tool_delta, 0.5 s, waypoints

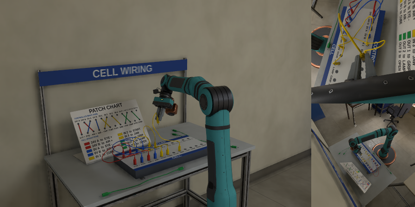R 8 484 1613, -29 84 -46, -85 -1 53, 11. Camera 694, 0 24 97, 100 2 0

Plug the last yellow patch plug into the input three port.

R433487588520523477489
